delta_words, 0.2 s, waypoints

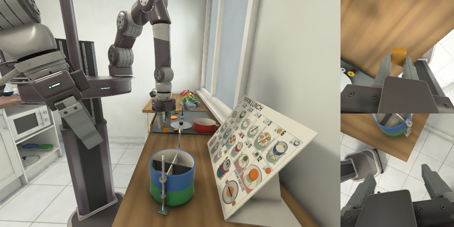R -169 131 294, 30 93 20, 54 0 -84, 94. L -25 258 640, 0 100 0, -88 0 -47, 26. Base. Camera 1250, 0 30 95, 100 -1 0

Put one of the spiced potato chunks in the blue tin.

R right 0 tipaway 0 L right 1 up 11 near 48 cw 9 close 3 B500500500
